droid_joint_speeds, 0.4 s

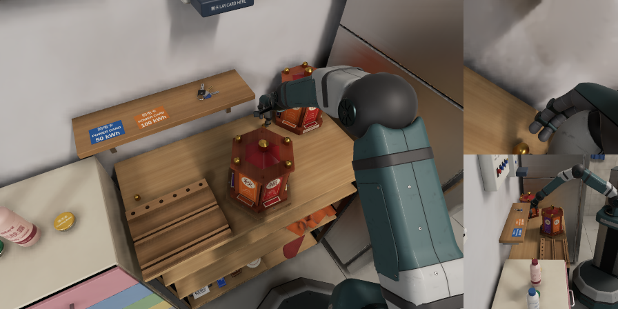R joints 67 51 82 10 0, 344 -626 43, 0 0 -100, 39 -92 0, 25, tips 15 26 124, 24 67 125, 7 67 125. Torso joints 576. Base. Camera 317 54 730, 13 -58 -80, -98 -20 -1

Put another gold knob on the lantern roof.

[0.00, 0.12, -0.03, -0.09, 0.00, 0.73, 0.000, 0.000, 0.000, 0.000, 0.000, 0.000, 0.000, 0.000, 0.000, 0.000, 0.000, 0.000, 0.000]
